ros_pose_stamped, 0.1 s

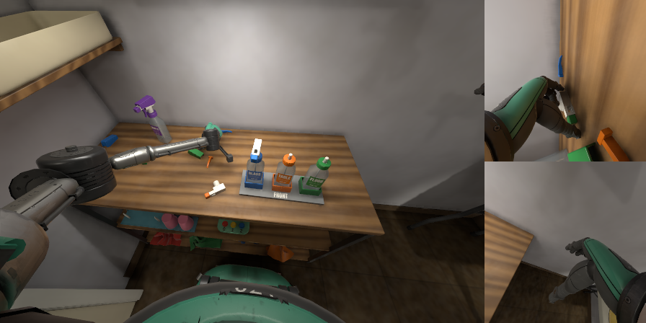R 489 -498 351, 0 0 -100, 99 -17 0, 96, tips 15 -12 123, 21 106 124, 4 106 125, -13 107 122, -28 104 102. L 659 236 13, 27 65 -71, -92 38 0, 66, tips 15 8 124, 15 -102 125, 6 -44 75, -10 -40 66, -21 -39 60. Base. Camera 127 9 546, 62 8 -78, 11 -99 -1
right_pose: {position: {x: 0.4895, y: -0.4980, z: 0.3511}, orientation: {x: -0.766, y: -0.643, z: 0.001, w: 0.001}}
right_gripper: {position: 0.0960}
right_thumb: {thumb_x: 0.0150, thumb_y: -0.0120, thumb_z: 0.1231}
right_index: {index_x: 0.0211, index_y: 0.1056, index_z: 0.1242}
right_middle: {middle_x: 0.0040, middle_y: 0.1063, middle_z: 0.1253}
right_ring: {ring_x: -0.0125, ring_y: 0.1067, ring_z: 0.1216}
right_little: {little_x: -0.0281, little_y: 0.1044, little_z: 0.1022}
left_pose: {position: {x: 0.6594, y: 0.2362, z: 0.0132}, orientation: {x: -0.514, y: 0.769, z: 0.210, w: 0.317}}
left_gripper: {position: 0.0659}
left_thumb: {thumb_x: 0.0154, thumb_y: 0.0082, thumb_z: 0.1240}
left_index: {index_x: 0.0152, index_y: -0.1017, index_z: 0.1250}
left_middle: {middle_x: 0.0061, middle_y: -0.0437, middle_z: 0.0746}
left_ring: {ring_x: -0.0102, ring_y: -0.0402, ring_z: 0.0661}
left_little: {little_x: -0.0208, little_y: -0.0392, little_z: 0.0596}
base: {forward: 0.0000, left: 0.0000, turn_left: 0.000}

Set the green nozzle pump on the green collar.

right_pose: {position: {x: 0.4895, y: -0.4983, z: 0.3510}, orientation: {x: -0.766, y: -0.643, z: 0.001, w: 0.001}}
right_thumb: {thumb_x: 0.0149, thumb_y: -0.0120, thumb_z: 0.1231}
left_pose: {position: {x: 0.6596, y: 0.2360, z: 0.0136}, orientation: {x: -0.514, y: 0.769, z: 0.210, w: 0.317}}
left_gripper: {position: 0.0588}
left_thumb: {thumb_x: 0.0154, thumb_y: 0.0012, thumb_z: 0.1240}
left_index: {index_x: 0.0152, index_y: -0.0977, index_z: 0.1250}
left_middle: {middle_x: 0.0061, middle_y: -0.0437, middle_z: 0.0749}
left_ring: {ring_x: -0.0103, ring_y: -0.0403, ring_z: 0.0660}
left_little: {little_x: -0.0203, little_y: -0.0392, little_z: 0.0597}
